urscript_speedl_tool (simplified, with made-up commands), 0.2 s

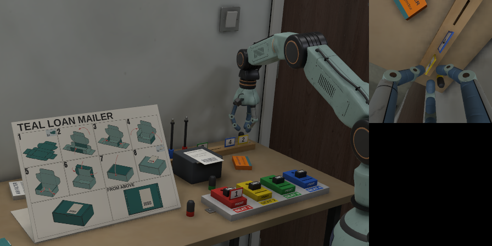R 250 616 1945, 1 100 -1, -56 1 83, 25, tips 0 -21 146, 18 10 146, -18 11 146. Base. Camera 702, 2 30 95, 100 -5 0

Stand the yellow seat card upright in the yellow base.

speedl(in_tool([0.000, 0.000, 0.011, 0.00, 0.00, 0.00]), a=5)
rq_move(210)
set_thumb([0.000, 0.000, 0.000])
set_index([0.000, 0.000, 0.000])
set_middle([0.000, 0.000, 0.000])
set_base([0.000, 0.000, 0.00])
